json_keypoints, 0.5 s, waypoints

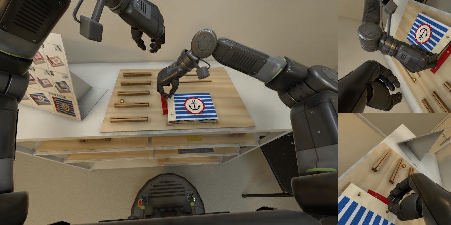R 468 -19 925, 0 1 -100, 1 100 1, 0, tips 15 40 124, 24 54 125, 7 54 125, -9 40 63, -21 39 57. L 519 40 1093, 55 16 -82, -4 99 16, 10, tips 15 -35 124, 21 -59 126, 4 -59 125, -12 -60 122, -28 -62 109. Base. Head -3 47. Camera 142 -5 1270, 57 -4 -82, -5 -100 1
{"right": {"points": [467.5, -19.8, 1045.3, 467.5, -28.7, 925.2, 467.7, -8.7, 925.4], "thumb": [15.1, 39.8, 124.0], "index": [24.1, 53.5, 125.3], "middle": [6.6, 53.8, 125.2], "ring": [-9.5, 40.3, 63.4], "little": [-21.2, 39.3, 57.1]}, "left": {"points": [453.4, 21.7, 1191.8, 518.8, 54.9, 1095.8, 519.9, 25.8, 1091.0], "thumb": [15.0, -34.7, 124.2], "index": [21.0, -59.3, 125.6], "middle": [4.1, -59.2, 125.0], "ring": [-12.4, -60.0, 121.7], "little": [-27.8, -61.9, 109.3]}, "base": [0.0, 0.0, 0.000], "head": [-0.054, 0.821]}

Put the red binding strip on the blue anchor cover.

{"right": {"points": [524.8, 3.5, 1030.4, 527.0, -17.3, 910.5, 523.3, 24.2, 910.4], "thumb": [15.0, 27.8, 124.0], "index": [24.0, 65.2, 125.3], "middle": [6.4, 65.5, 125.2], "ring": [-9.5, 40.4, 65.9], "little": [-21.2, 39.3, 59.2]}, "left": {"points": [453.4, 22.8, 1191.8, 518.8, 55.8, 1095.7, 519.8, 26.5, 1090.9], "thumb": [15.0, -34.9, 124.1], "index": [21.0, -58.6, 124.9], "middle": [4.1, -59.1, 125.4], "ring": [-12.5, -59.7, 121.8], "little": [-27.7, -61.8, 109.3]}, "base": [0.1, 0.0, 0.000]}
